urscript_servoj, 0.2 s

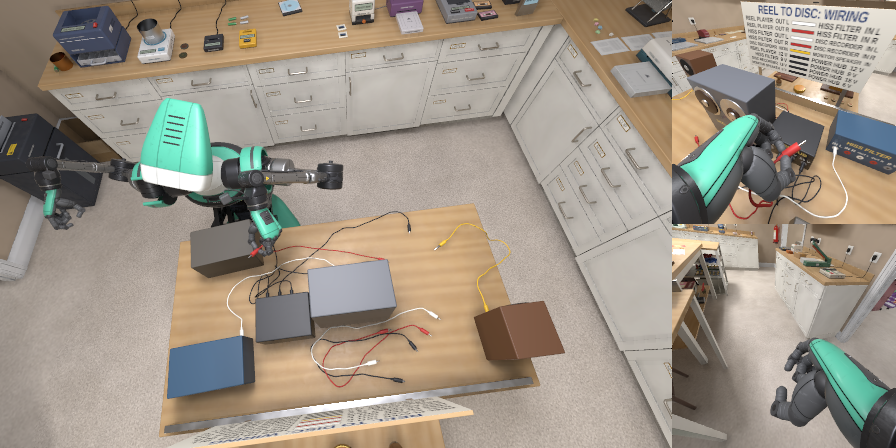R joints 144 136 -60 128 108 -102 40, 251 -462 155, 28 39 -87, 82 -58 0, 14, tips 17 27 106, 18 67 108, 6 43 74, -10 40 66, -21 39 60. L joints 133 71 -61 122 82 -101 105, 496 243 259, 42 -44 -79, -71 -71 2, 0, tips 19 -36 106, 18 -57 108, 7 -45 63, -10 -43 56, -22 -42 51. Torso joints 100. Base. Camera 838 490 1110, -43 0 -90, 11 99 -5
servoj([2.5161, 2.3781, -1.0547, 2.2411, 1.8914, -1.7715, 0.7011]) # right
rq_move(218) # right
set_thumb([0.017, 0.027, 0.106]) # right
set_index([0.018, 0.067, 0.108]) # right
set_middle([0.006, 0.043, 0.074]) # right
set_ring([-0.010, 0.040, 0.066]) # right
set_little([-0.021, 0.039, 0.060]) # right
servoj([2.3134, 1.2308, -1.0575, 2.1241, 1.4284, -1.7602, 1.8272]) # left
rq_move(255) # left
set_thumb([0.019, -0.036, 0.106]) # left
set_index([0.018, -0.057, 0.108]) # left
set_middle([0.007, -0.045, 0.063]) # left
set_ring([-0.010, -0.043, 0.056]) # left
set_little([-0.022, -0.042, 0.051]) # left
set_torso([0.100])
set_base([0.000, 0.000, 0.0000])

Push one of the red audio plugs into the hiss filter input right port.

servoj([2.5162, 2.3793, -1.0584, 2.2411, 1.8900, -1.7701, 0.6995]) # right
rq_move(217) # right
set_thumb([0.017, 0.026, 0.106]) # right
set_index([0.017, 0.068, 0.108]) # right
set_middle([0.007, 0.043, 0.073]) # right
set_little([-0.021, 0.039, 0.059]) # right
servoj([2.2959, 1.0905, -1.1738, 2.1159, 1.2847, -1.8538, 2.0056]) # left
set_thumb([0.022, -0.060, 0.089]) # left
set_index([0.023, -0.035, 0.092]) # left
set_middle([0.007, -0.045, 0.062]) # left
set_ring([-0.010, -0.043, 0.055]) # left
set_base([0.000, 0.000, 0.0001])
